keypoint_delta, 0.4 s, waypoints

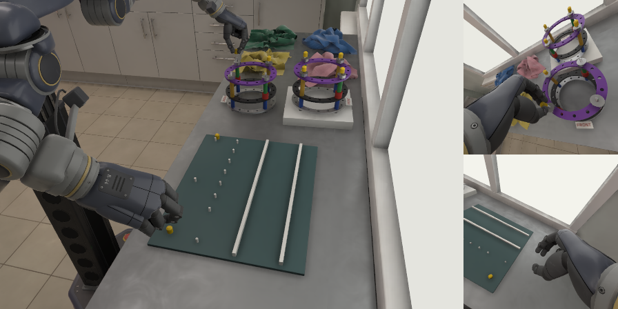R -141 409 383, 6 94 34, 99 0 -17, 24, tips 15 27 125, 24 66 125, 7 67 125, -10 40 66, -22 39 60. L -4 460 1181, 0 100 0, -98 0 -17, 6, tips 15 -35 124, 24 -54 125, 7 -56 126, -10 -43 56, -22 -42 51. Base. Camera 641, -3 62 79, 100 4 0

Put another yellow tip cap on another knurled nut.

R500500500495499500504499499t500500500i500501500m500501500r500500500l500500500 L501509502505500502494500500t500492498i499503499m499506497r500500500l500500500 B500500500
